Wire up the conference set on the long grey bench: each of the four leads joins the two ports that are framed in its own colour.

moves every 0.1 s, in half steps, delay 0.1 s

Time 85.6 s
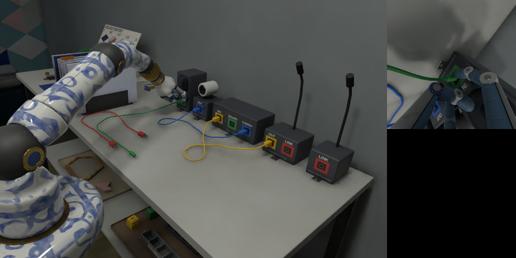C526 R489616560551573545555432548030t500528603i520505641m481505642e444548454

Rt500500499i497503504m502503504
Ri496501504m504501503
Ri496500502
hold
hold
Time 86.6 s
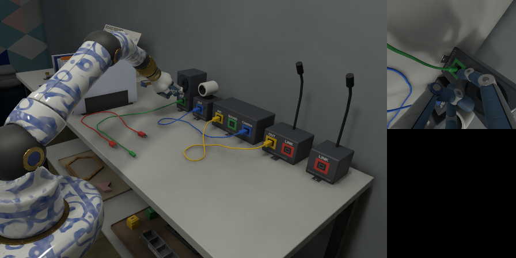C526 R485609554553573543557432546031t500528603i518510647m482510646e442538450

R448472389497560505500e445442475
R450482385496568507500
R452488382496572507500
R450494381497572505500
R450500381498572506500
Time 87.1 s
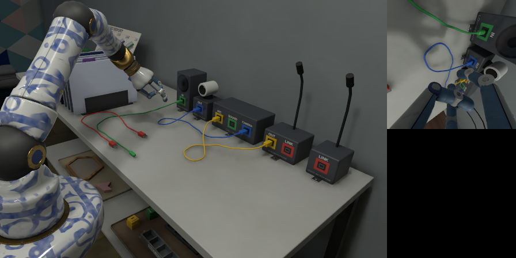C526 R472602524564576510576435511031t500528603i518510647m481511646e429522442

R451502379498574506500
R454506383498572506500
R453512380500572507500e490478479
R455514384500568507500
R459520393501560506500
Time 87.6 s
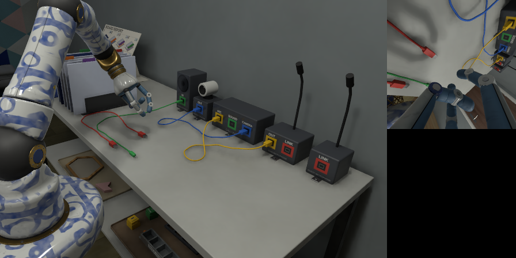C526 R459603490554579472569439461031t500528603i518510647m481511646e425515436

R465526409500546504500
R475532435498528503500
R484534459
R491528480499504502500
R496516491
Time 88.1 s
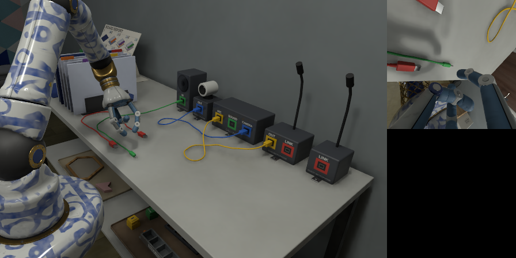C526 R451610468540581456553441440031t500528603i518510647m481511646e425510431

R501508498
hold
hold
hold
R505506492
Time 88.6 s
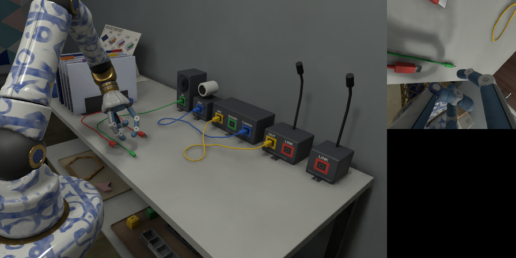C526 R451612467539581456553441439031t500528603i518510647m481511646e425511431

R511514486
R514524485500502500500
R512532489
R510536492
R505534496
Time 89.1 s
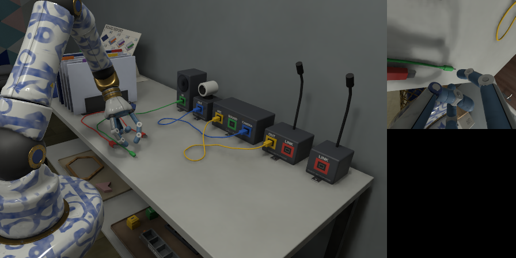C526 R453618465538581455553441439031t500529603i518510647m481511646e426512432

R501530498
R500522500
R500514500
R500508500
hold
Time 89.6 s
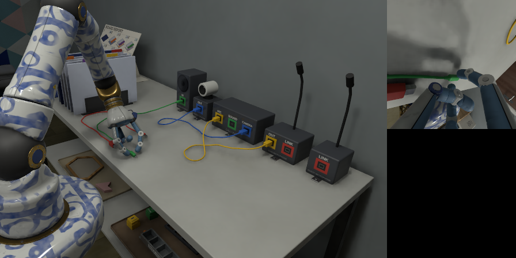C526 R454625464538581455553441439031t500528603i518510647m481511646e428515436

hold
hold
Ri491495500m508495500
Ri482490491m518490492
Ri481489490m518489491
Ri480489486m520489487
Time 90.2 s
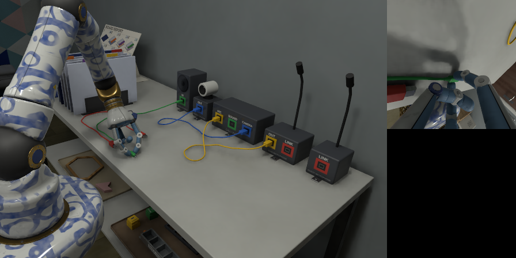C526 R454625464538581455553441439020t500528603i511504645m488505645e428515436

Ri479493486m521492486
Ri478496486m521495487
Ri478498487
Rt500500499
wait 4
R504476500
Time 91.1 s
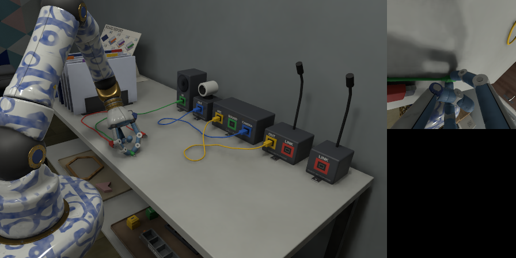C526 R454625464538581455553441439018t500528602i510500643m489501643e428515436

R512450503500498500500
R534434510500486500500e494472468
R558430520499470497500
R579444529497452493500
R594460531495438492500
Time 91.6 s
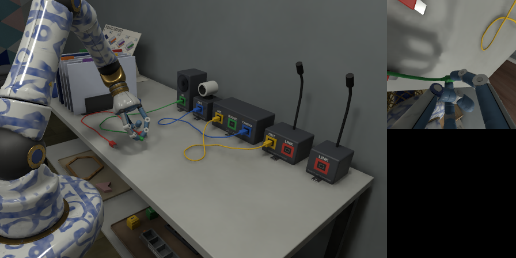C526 R464611468546580462561441448018t500528602i510500643m489501643e427510429

R598474532495432490500
R598484532495432485500
R600492533497432482500
R600498533498432480500
R603502532501430479500
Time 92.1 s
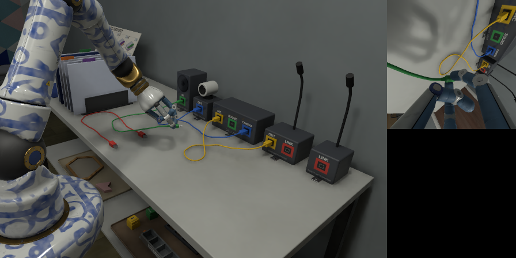C526 R491605478569572495572431493018t500528602i510500643m489501643e431506423

R603506535505430482500
R605510536506430487500
R603518535503432492500e572516484
R596524532499444502500e588526485
R589528531496456510500
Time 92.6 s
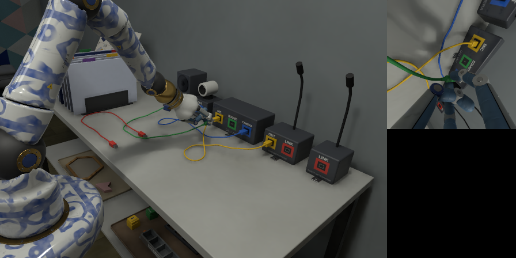C526 R519608489566564539556423532018t500528602i510500643m489501643e441508420

R571530526490474515500
R550528522488488519500
R525516521489496517500
R513508513490498512500
hold
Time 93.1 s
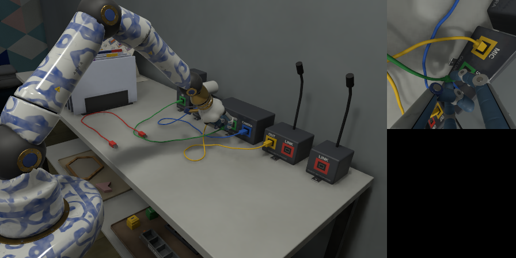C526 R532615496549576542559435548018t500528602i510500643m489501643e449518429

R501500503
hold
hold
R502502508
R501504517497502501500
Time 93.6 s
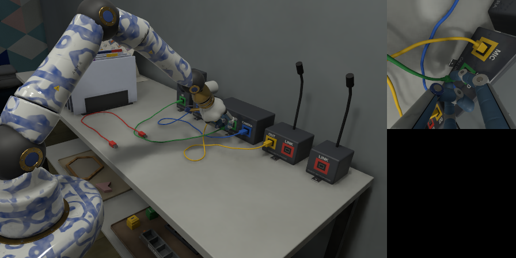C526 R533615496548578541560437549018t500528602i510500643m489501643e448519433

R502504520
R503500518498500499500
R507500511
R506500509
R508500505
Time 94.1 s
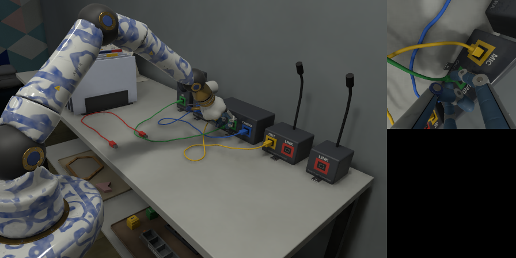C526 R534616501548578540560438550018t500528602i510500643m489501643e446523438

R510500506
R511500509
R511500512
R515500514
R518500516
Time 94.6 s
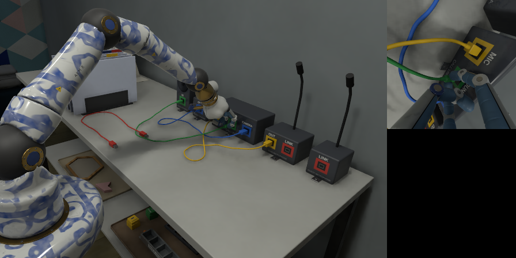C526 R536616503548578540560438550018t500528602i510498642m488498642e447526440

R521500516
R521500516
R517502513
R511504509
R503504502
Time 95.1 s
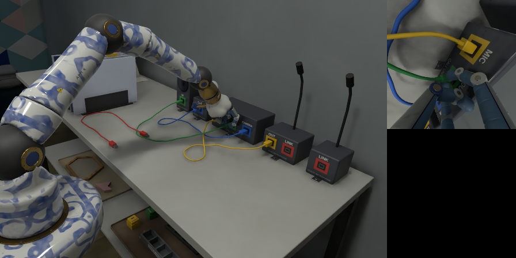C526 R539615505548579539561438550021t500528602i510492639m488492639e448529441

R496504495
R493504493
R494502494
R496502495
hold
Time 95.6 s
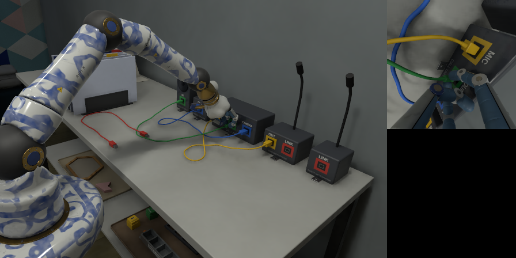C526 R537616504548578540560437550018t500528602i510497642m488497642e447527440

hold
hold
R506500506
R511500509
R514500511
R518500513
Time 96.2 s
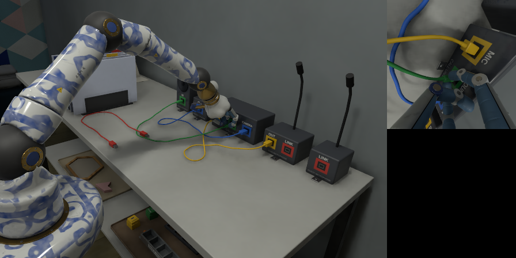C526 R538616504548578540561438550018t500528602i510496641m488496641e448527440

R516496512
R511496509
R509496508
R509498508
R509506508
